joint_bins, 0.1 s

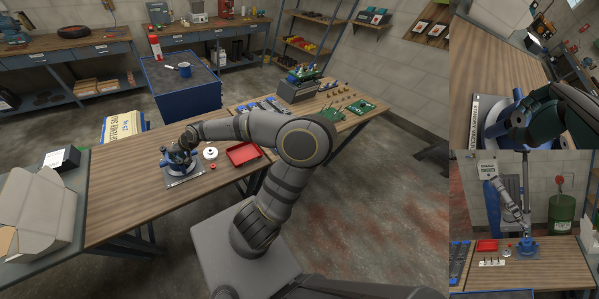R joints -99 -24 -82 128 -8 24 -28, 418 133 135, 0 0 -100, 69 72 0, 23, tips 13 21 104, 20 57 105, 5 56 105. Torso joints 513. Base. Camera 8 125 660, 56 -28 -78, -45 -89 0

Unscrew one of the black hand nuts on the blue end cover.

110 105 120 109 119 159 95 24 128 128 128 128 128 128 128 128 128 128 128 128 128
